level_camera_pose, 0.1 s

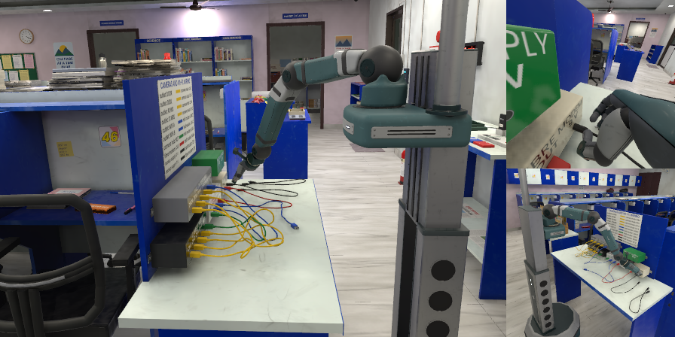R -101 490 1723, -57 82 1, 4 1 100, 9, tips 17 30 106, 18 64 108, 6 44 74. Base. Camera 546, -1 24 97, 100 3 0
R475622681443582501504501600009t500500500i500500500m500500500 B500500500

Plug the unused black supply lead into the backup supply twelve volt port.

R481618680444583503506501600010m500500501
